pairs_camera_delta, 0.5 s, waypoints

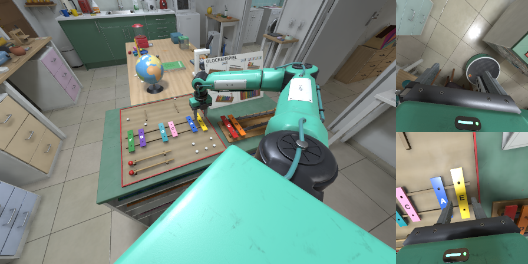R 14 -91 779, 0 66 75, 93 -28 24, 46. L -589 272 105, 0 67 74, 69 -54 48, 110. Base. Head -46 48. Camera 579, 0 -67 -75

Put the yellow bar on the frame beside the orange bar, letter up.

R: position x=+0 y=+26 z=+29 rotation rx=-0.1 ry=-0.3 rz=+0.2 | L: position x=+0 y=+0 z=+0 | base forward=+0 left=+0 turn_left=+0.0
